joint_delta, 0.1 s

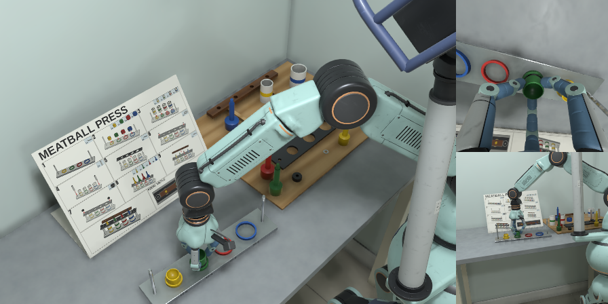R joints -64 45 82 -10 49 -11, 229 535 50, -1 1 -100, 15 99 1, 30, tips 0 -21 146, 21 12 146, -20 12 146. Torso joints 239. Base. Camera -393 835 1128, 59 -36 -73, -53 -85 0

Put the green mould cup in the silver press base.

R501506501499492501485t500515493i479489490m520490489
